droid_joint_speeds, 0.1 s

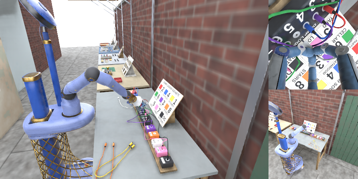R joints 48 52 48 110 -31 -5 -23, 658 11 953, 67 38 -64, 56 32 77, 0, tips 0 -8 130, 8 2 134, -8 2 134. Torso joints 577. Base. Camera 344 -1199 1618, 17 91 -38, 98 -19 -2

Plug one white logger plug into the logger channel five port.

[0.12, 0.15, 0.03, 0.08, -0.12, -0.18, -0.09, 0.97, 0.000, 0.000, 0.000, 0.000, 0.000, 0.000, 0.000, 0.000, 0.000, 0.000, 0.000, 0.000, 0.00]
